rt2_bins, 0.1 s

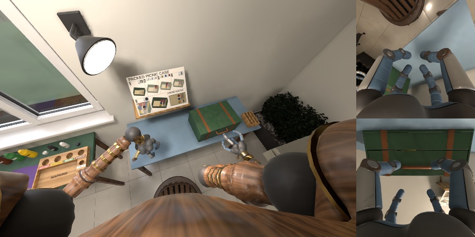R 464 -503 183, 92 17 -36, 12 74 66, 110, tips 0 -65 179, 65 0 179, 0 65 179, -65 0 179. L 403 146 287, -1 -18 -98, -25 95 -17, 40, tips 0 30 179, 29 0 179, 0 -29 179, -29 0 179. Base. Camera 103 -8 1147, 53 -7 -84, -13 -99 0

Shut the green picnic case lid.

0 125 127 131 128 133 128 111 128 128 128 128 128 128 128 128 128 128 128 128 128 128 128 128 128 128 203 128 128 128 128 128 128 128 128 128 128 128 128 128 128 128
